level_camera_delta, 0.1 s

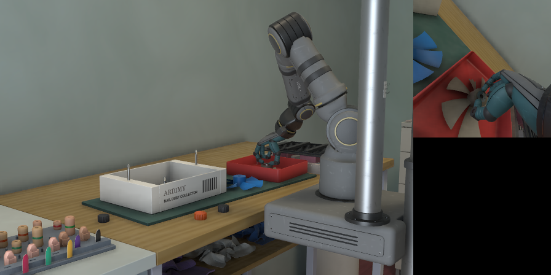R 179 350 1678, -2 100 2, -72 -3 69, 14, tips 14 21 90, 14 58 91, 6 37 63. Base. Camera 385, 0 15 99, 100 1 0

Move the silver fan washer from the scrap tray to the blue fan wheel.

R500500500500500500496t500503500i500497500m500500500
